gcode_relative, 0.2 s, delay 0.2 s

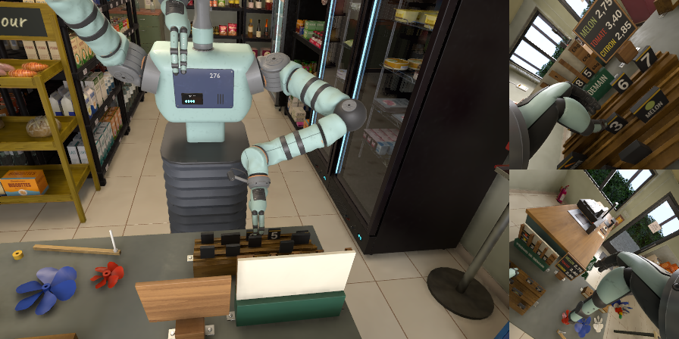R 404 -40 540, 0 0 -100, 100 0 0, 81, tips 13 -10 103, 18 89 104, 3 90 105. L 438 134 100, 20 0 -98, -98 0 -20, 20, tips 13 -23 104, 17 -56 106, 4 -55 105. Base. Camera 1074 8 701, -83 14 -53, 14 99 5

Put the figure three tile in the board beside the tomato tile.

T2 G91 G1 X0.9 Y0.3 Z-11.3 A0.0 B0.0 C0.0 S10.2
T2 M100 (thumb) 0.0 -1.0 0.0
T2 M100 (index) 0.0 1.2 0.4
T2 M100 (middle) -0.5 1.0 0.0
